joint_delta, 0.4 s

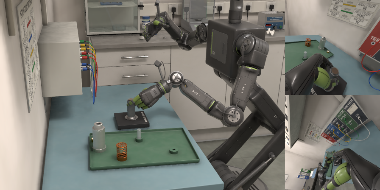R joints -4 65 33 133 114 -53 81, 354 -203 1145, -1 100 -6, 96 -1 -27, 96, tips 15 -12 123, 21 106 124, 4 106 125, -13 107 122, -28 104 102. L joints 24 18 -27 112 -6 -71 102, 586 133 898, 63 -53 -57, -64 -77 -1, 17, tips 16 -24 124, 15 -67 125, 7 -45 62, -10 -43 56, -22 -42 51. Torso joints 364. Base. Camera 987 1615 1519, -27 -89 -36, -96 29 0

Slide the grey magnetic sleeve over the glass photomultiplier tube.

L499500500500500500500512t499511500i500489500m500501503r500501502l500501501 B500500500
